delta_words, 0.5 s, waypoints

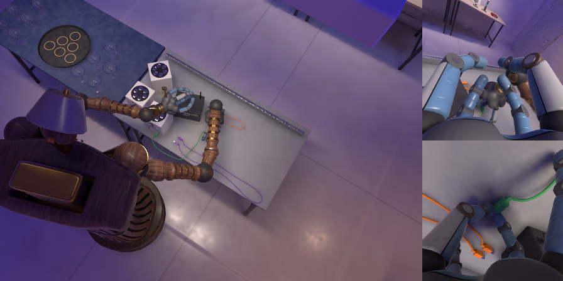R 121 2073 897, 0 100 0, -84 0 54, 2, tips 0 -10 179, 126 0 172, 0 12 178, -127 0 172. L -38 1743 938, 83 16 53, 26 -96 -12, 34, tips 0 27 179, 27 0 179, 0 -27 179, -27 0 179. Base. Camera 2877, 5 93 35, 100 -5 0

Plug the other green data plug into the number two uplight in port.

R left 13 up 78 away 21 tipaway 11 ccw 8 tipleft 7 close 2t500514491i490500505m500482488r511500506 L down 2 tipaway 0 open 1t500500500i500500500m500500500r500500500 B500500500
